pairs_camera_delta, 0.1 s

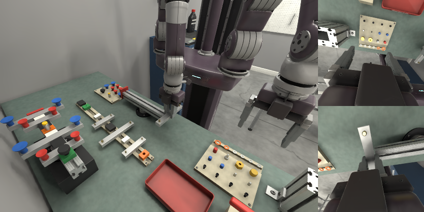R 49 32 642, -2 79 62, -76 -41 50, 23. L 279 67 388, -2 80 61, -75 -42 52, 94. Base. Camera 501, 3 -79 -61

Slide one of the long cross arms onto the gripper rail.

R: position x=-3 y=-1 z=+3 grip=-23 | L: position x=+0 y=+0 z=+0 rotation rx=-0.1 ry=+0.0 rz=-0.1 | base forward=+0 left=+0 turn_left=+0.0
